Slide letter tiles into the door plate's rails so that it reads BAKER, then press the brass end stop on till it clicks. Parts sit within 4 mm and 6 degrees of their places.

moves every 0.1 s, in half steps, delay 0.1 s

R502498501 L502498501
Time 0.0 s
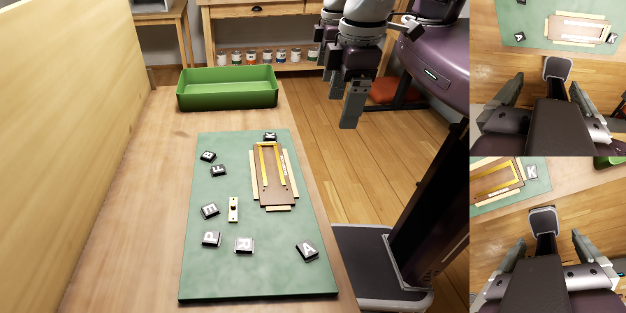C541 R560586434501600500508500600094e590467442 L547573361501600500508500600094e590462359

B503496500
B510486500
B519473500
B525463500
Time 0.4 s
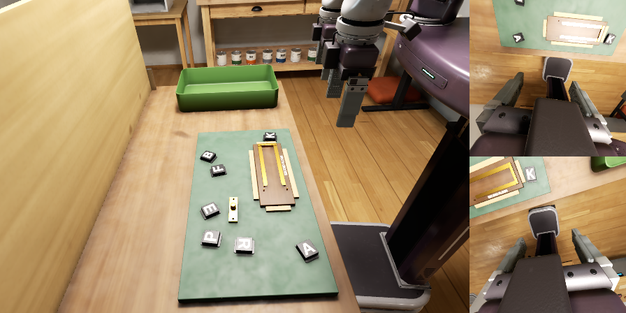C541 R558586436501600501508499600094e589467444 L545573364501600501508499600094e589462361

B529458500
B528459500
B524465500
B517475500
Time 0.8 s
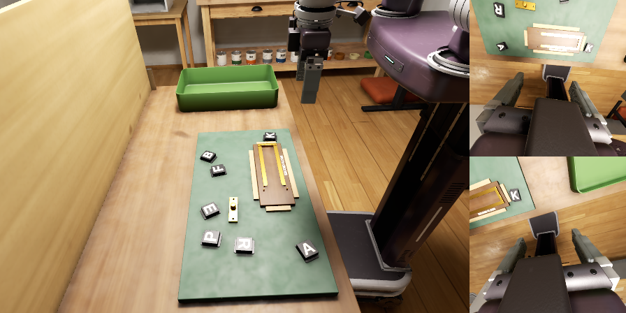C541 R545587458501600499508501600094e578467463 L532573386501600500508500600094e578462380

B508489500
hold
hold
hold
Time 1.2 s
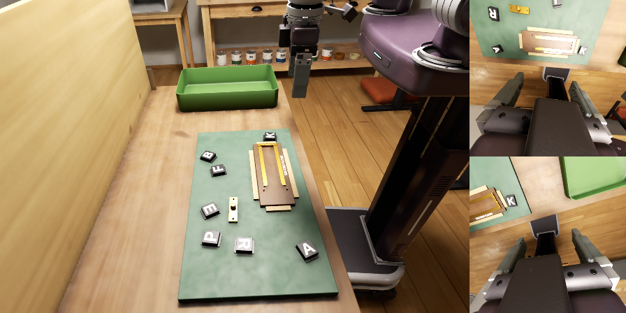C541 R544586461501600500508500600094e575467469 L531573389501600500508500600094e575461386

hold
hold
hold
hold
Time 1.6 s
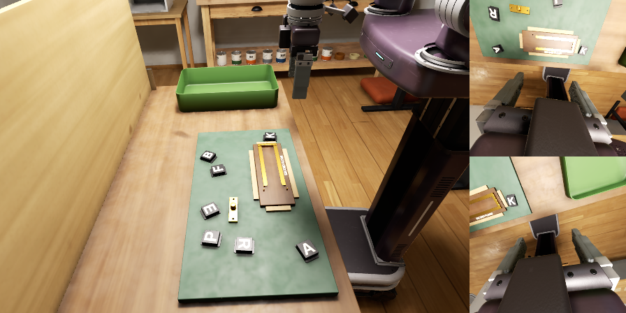C541 R543586462501600500508500600094e574467469 L530573389501600500508500600094e574462386

hold
R505498497
R502498501 L502500499500500500460
R498500514500504500500 L496508493499502502460
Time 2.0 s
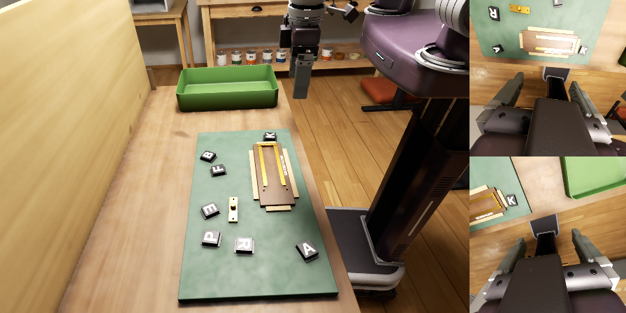C541 R544586461501600500508500600094e574467470 L531573389501600500508500600094e574462386

R497500528499510502500 L490518483499504502464
R496498545501518502500 L483536464499518502500
R494498561502526501500 L473554445499538502500
R495498557500524500500 L466564433498552499500
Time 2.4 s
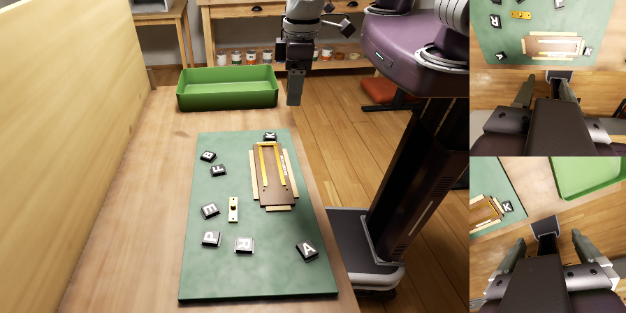C541 R542586469500600500518500598094e574467473 L527580383500600500518500598050e569464384

R497498541500516500500 L465568429498558499500
R498498522502508501500 L465570429498562501500
R502498509 L468570427497564503500
L468568427498562501500
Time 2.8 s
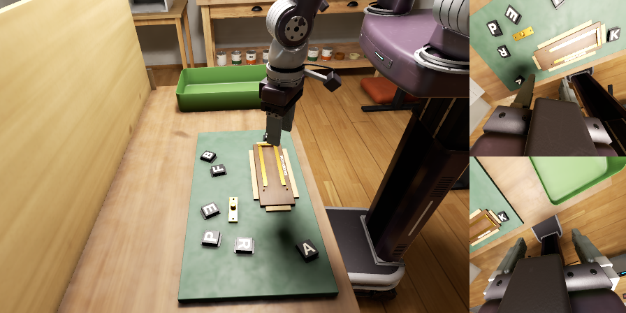C541 R541586477500600500528500596094e573467478 L519595368501600500559499581050e555476376

L465568429498562501500
R502500501 L465568430499562502500
L465570430498562501500
L467568431498562501500
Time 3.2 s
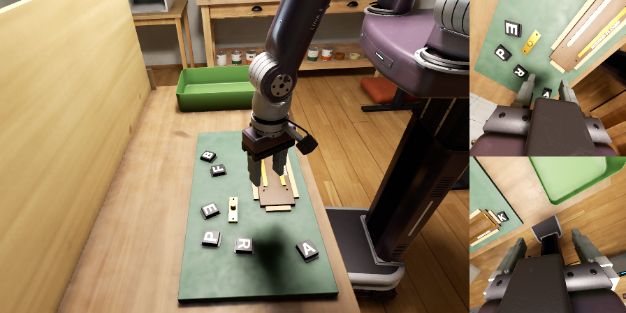C541 R541586477500600500528500596094e574467478 L511611352501600501590499544050e545491364

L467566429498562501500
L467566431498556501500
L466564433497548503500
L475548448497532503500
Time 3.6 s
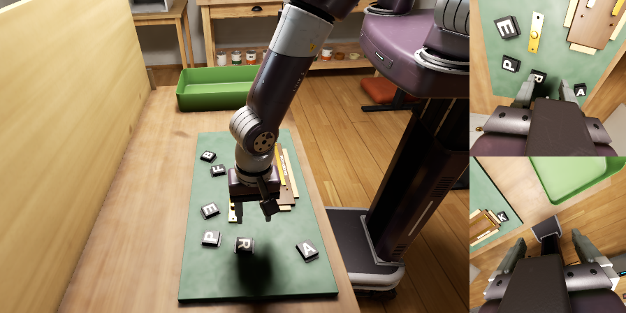C541 R541586476500600500528500596094e574467478 L503627337501600501600499502050e539509354

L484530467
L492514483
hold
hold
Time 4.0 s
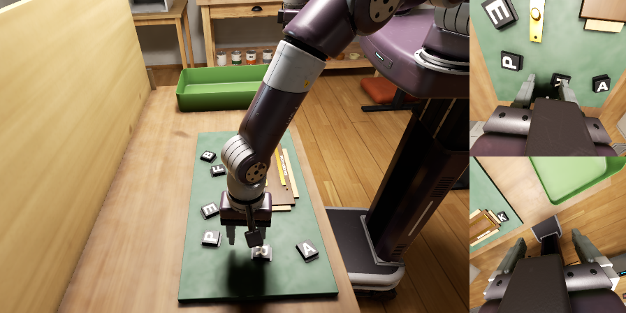C541 R541586476500600500528500596094e574467478 L499633330500600500600500492050e537520350

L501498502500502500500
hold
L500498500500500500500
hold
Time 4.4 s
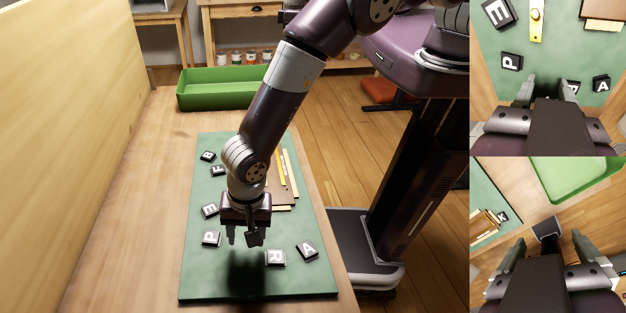C541 R541586476500600500528500596094e574467478 L499633331500600500600500491050e537520350

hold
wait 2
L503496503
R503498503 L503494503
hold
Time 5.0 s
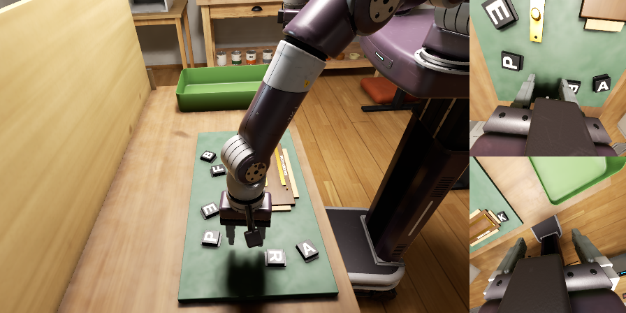C541 R541586476500600500528500596094e574467478 L499633331500600500600500492050e537520350

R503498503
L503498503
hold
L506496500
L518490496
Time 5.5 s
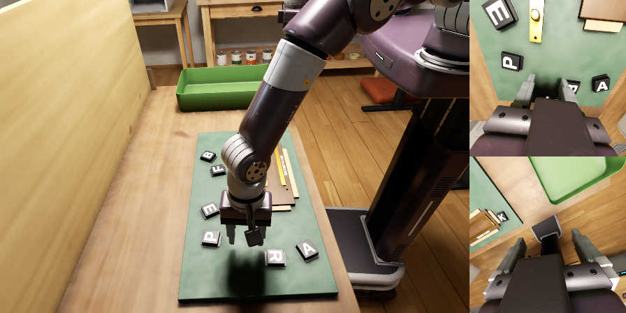C541 R541586477500600500528500596094e574467478 L500633331500600500600500492050e537519350

L536490489500498500500
L560500477499494502500
L569508473500492500500
L555508480
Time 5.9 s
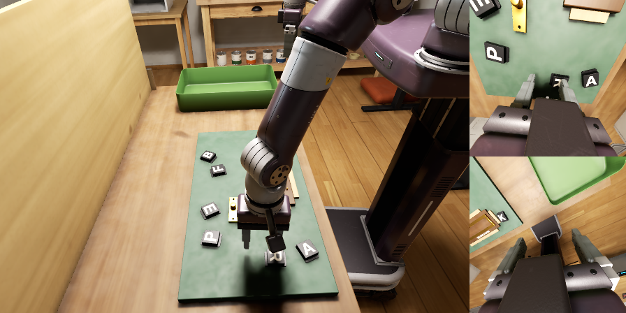C541 R541586477500600500528500596094e574467478 L509633327499600500600501495050e541516346

L534504488500498500500
L516502496
hold
hold
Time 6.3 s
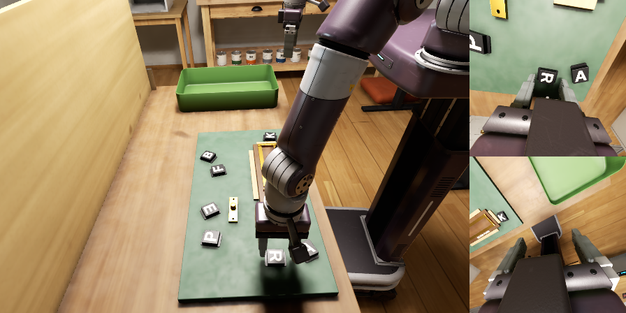C541 R541586477500600500528500596094e574467478 L515634324500600500600500496050e544515343

hold
hold
L501508502
L501518502
L501522504
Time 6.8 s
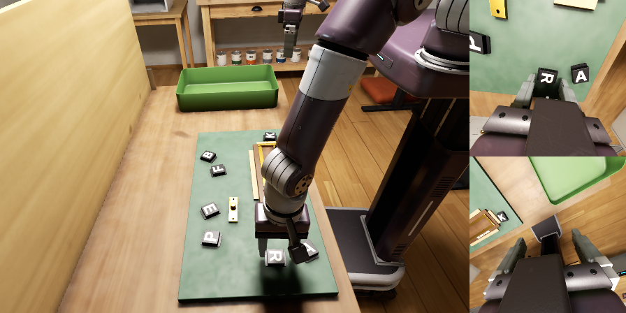C541 R542586477500600500528500596094e574467478 L515635324500600500600500496050e544516343

L499520504
L501514502
L502504501500498500474
hold
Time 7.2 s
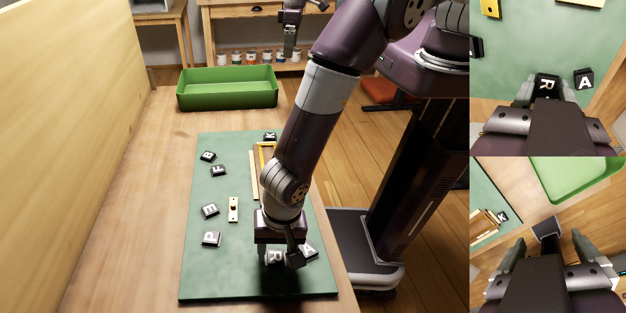C541 R541586477500600500528500596094e574467478 L515640324500600500600500496050e543520342

L501498502
hold
L501496502
L502480501
L503464503500494500500
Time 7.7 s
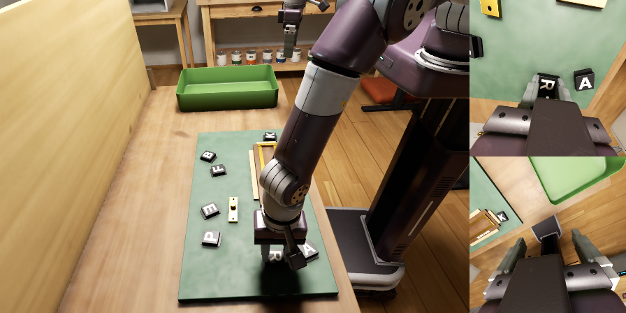C541 R541586477500600500528500596094e574467478 L515640325500600500600500497035e543520342

L505458514500462500500
L506458524500428500500
L505470535500408500500
L508484541502400501500
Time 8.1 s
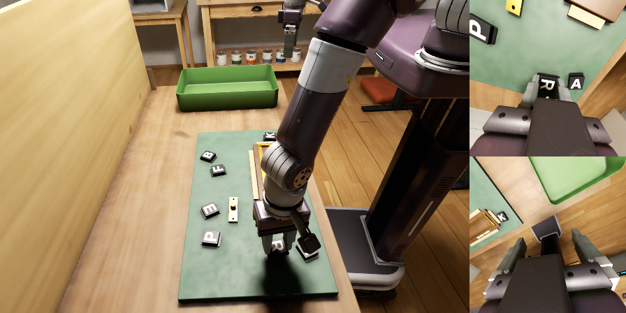C541 R542586477500600500528500596094e574467478 L515632327500600500597500526035e544512345

L508494548502396501500
L508498548502396501500
L506498547502398501500
L507498550502396501500
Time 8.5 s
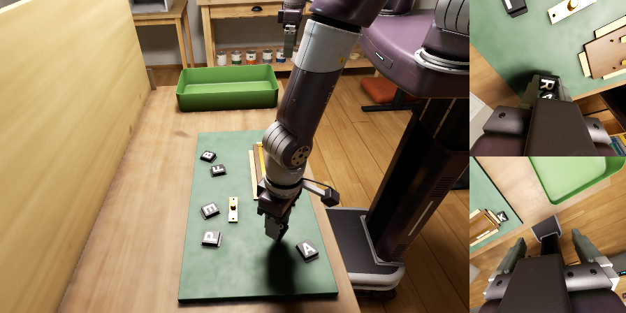C541 R541586477500600500528500596094e574467478 L517630336500600500550500587035e543508350

L509498550502396501500
L507498550501396502500
L508498548502396501500
L508498548502394501500
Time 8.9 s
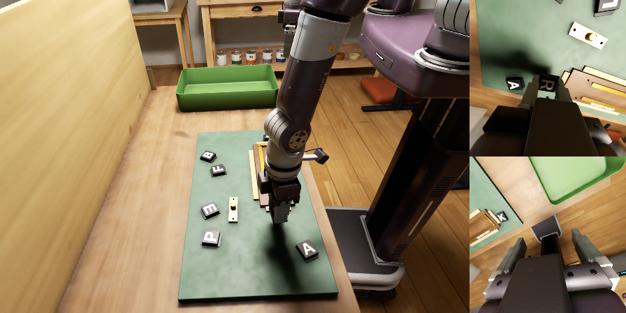C541 R541586477500600500528500596094e574467478 L518630347500600500473500596035e541506357

L506498547502396501500
L508498548502398501500
L510500548502400501500
L506502545502404501500
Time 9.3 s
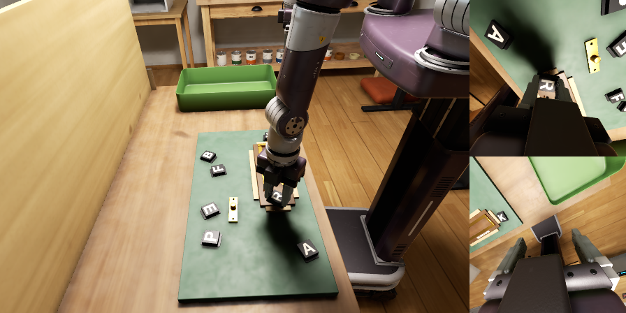C541 R541586477500600500528500596094e574467478 L520630357500600500412500548035e540505363

L506514533502434501500
L504524518500466500500
L502516507
L501504502499498502500
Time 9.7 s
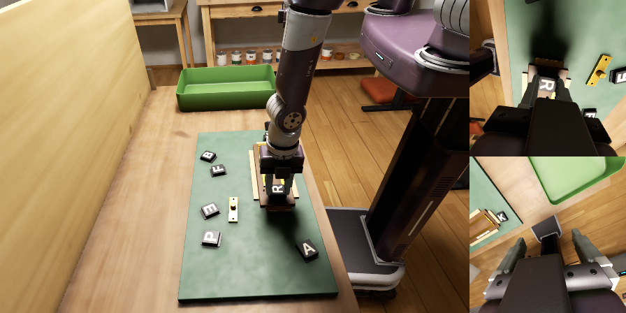C541 R542586477500600500528500596094e574467478 L521633364500600500400500499035e538508368

L502498501
hold
hold
hold
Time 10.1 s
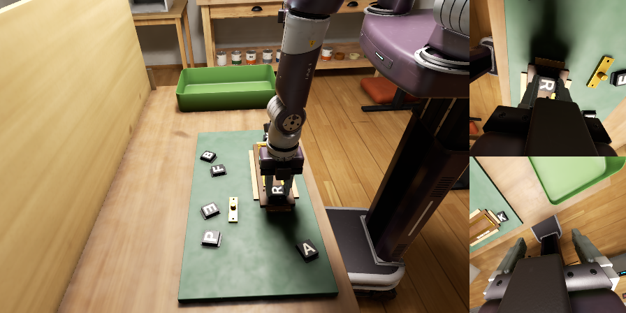C541 R542586477500600500528500596094e574467478 L521634365500600500400500498035e537508368

hold
hold
hold
L502498499
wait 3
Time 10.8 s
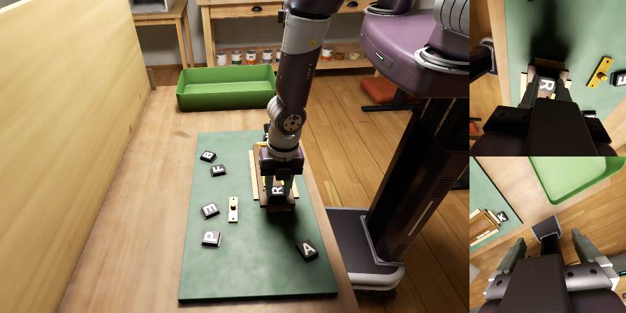C541 R542586477500600500528500596094e574467478 L521634364500600500400500498035e538508368

L502510501
L504520501
L504514509
L501504521
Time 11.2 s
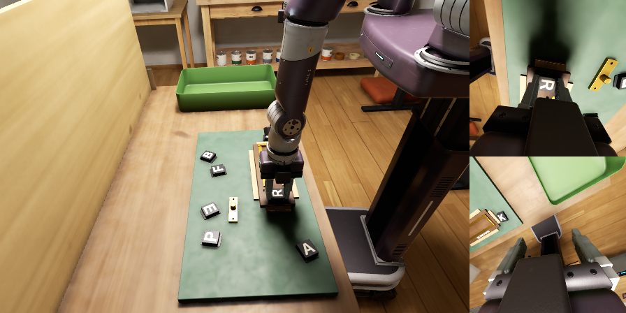C541 R541586477500600500528500596094e574467478 L521637364500600500400500498035e537511368

L501502535
L500502548
L500502568
L499500587
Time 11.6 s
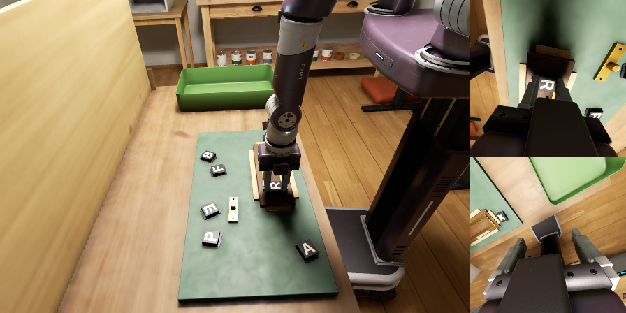C541 R542586477500600500528500596094e574467478 L521637373500600499400500498035e536511374

L499500603
L499500613502500501500
L500500614
L501498606
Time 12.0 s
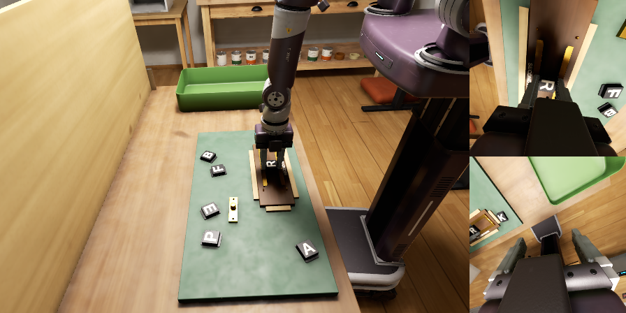C541 R541586477500600500528500596094e574467478 L520637395500600499400500498035e536511391

L500498583
Re500500500 L500498554e497502541
L500498529
L503498513
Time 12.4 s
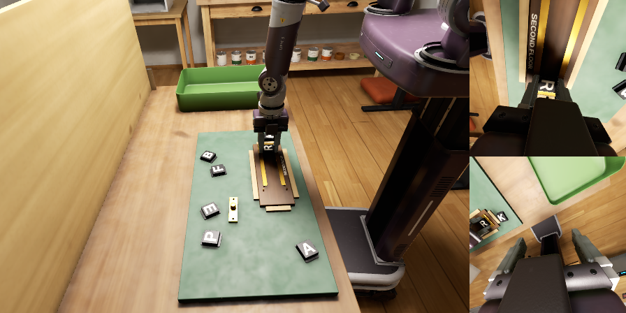C541 R542586477500600500528500596094e574467478 L520637411500600499400500498035e537512405

hold
hold
hold
hold
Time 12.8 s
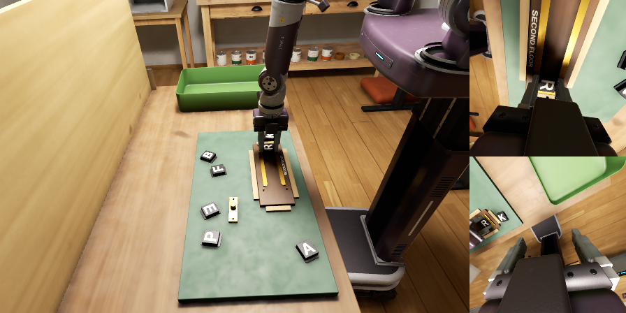C541 R541586477500600500528500596094e574467478 L520637411500600499400500498035e537512406

L501498504502500501515
hold
hold
hold
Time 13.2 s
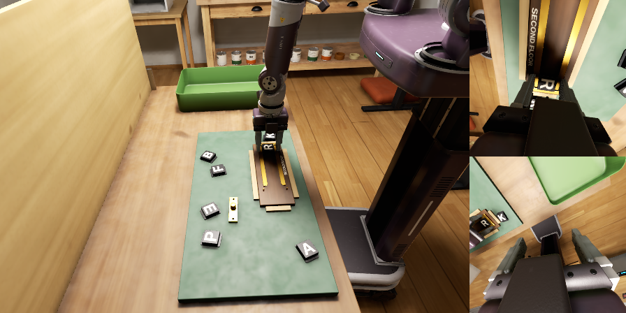C541 R542586477500600500528500596094e574467478 L520637412500600500400500498050e537512406

L502490499
L501474498
L491468481500522500500
L471474455498558499500
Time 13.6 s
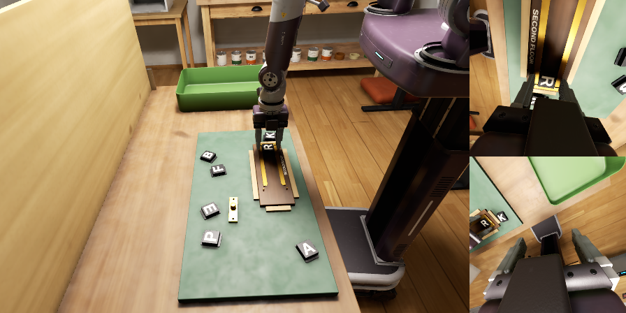C541 R541586477500600500528500596094e574467478 L519633411500600500400500500050e538509406

L455484438498584499500
L450494431498598499500
L453502429498602499500
L456504432498602499500
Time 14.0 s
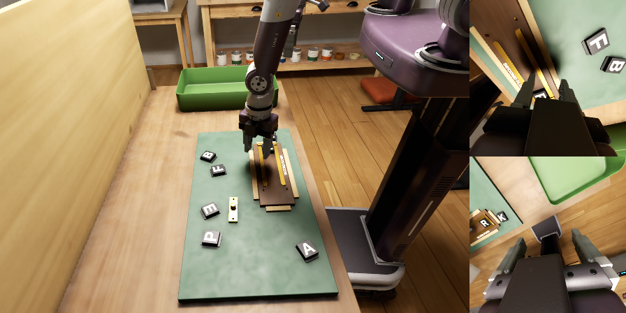C541 R541586477500600500528500596094e574467478 L509631398500600500421500561050e535508396

L454502434498602499500
L454500432498602501500
L454502432498602501500
L454502434498602501500
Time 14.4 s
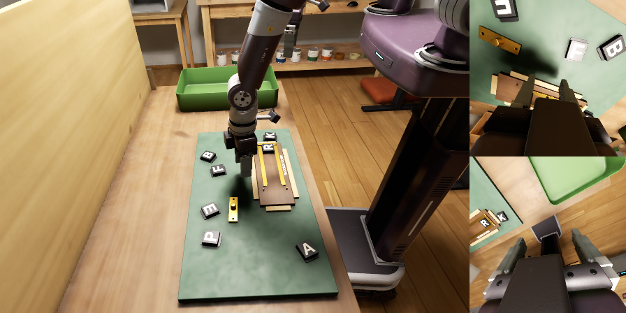C541 R542586477500600500528500596094e574467478 L499632383500600500486500599050e532512385

L454502434498604499500
L454502434498602499500
L452502431498600501500
L450502431498594501500
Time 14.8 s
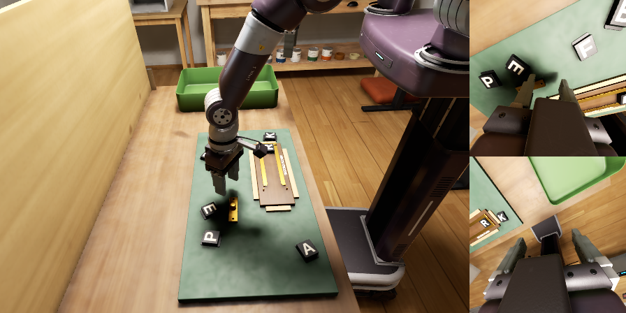C541 R541586477500600500528500596094e574467478 L487633369501600501560499580050e530519375

L458500439498570501500
L470500457498534501500
L482500474498512501500
hold
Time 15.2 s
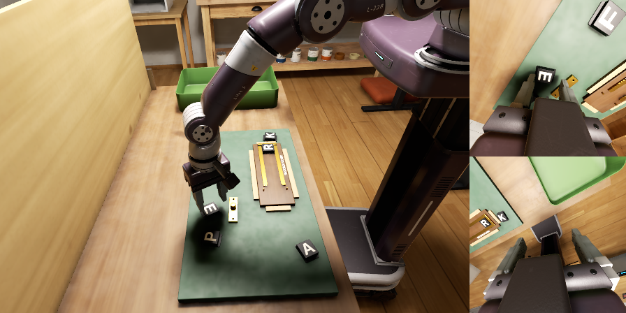C541 R541586477500600500528500596094e574467478 L479633357501600500588499548050e529528368

L500498500
hold
hold
hold
L501508502
